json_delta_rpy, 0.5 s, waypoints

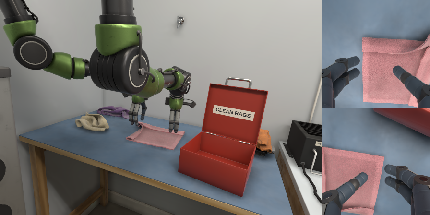R 514 -220 99, 0 1 -100, -94 -33 0, 29, tips 0 -23 146, 12 23 147, -12 22 147. L 516 -41 99, 0 0 -100, 100 4 0, 57, tips 0 38 146, 12 -36 147, -12 -36 147. Base. Camera -257 -481 397, 89 38 -25, 41 -91 7

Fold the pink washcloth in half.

{"right": {"position": {"x": 5.6, "y": 7.2, "z": -80.6}, "rotation": {"roll": -0.3, "pitch": -0.1, "yaw": -6.0}, "thumb": {"thumb_x": 0.0, "thumb_y": 0.1, "thumb_z": 0.0}, "index": {"index_x": 0.0, "index_y": -0.2, "index_z": 0.0}, "middle": {"middle_x": 0.0, "middle_y": 0.7, "middle_z": 0.1}}, "left": {"position": {"x": 9.1, "y": -21.8, "z": -76.5}, "rotation": {"roll": -0.3, "pitch": 0.3, "yaw": 2.0}, "thumb": {"thumb_x": 0.0, "thumb_y": -0.1, "thumb_z": 0.0}, "index": {"index_x": 0.0, "index_y": -0.4, "index_z": 0.1}, "middle": {"middle_x": 0.0, "middle_y": 0.4, "middle_z": 0.0}}, "base": {"forward": -0.1, "left": 0.1, "turn_left": 0.0}}
